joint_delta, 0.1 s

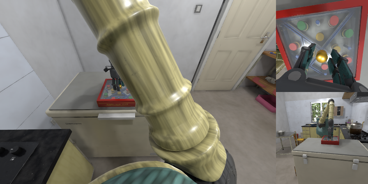R joints 148 -10 -25 115 31 -44 -65, 648 -364 940, 0 0 -100, 41 -91 0, 50. Torso joints 528. Base. Head -43 40. Camera 113 -58 1386, 57 -52 -64, -68 -74 0

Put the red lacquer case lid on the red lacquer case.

R510496498499495489504500 B500500500
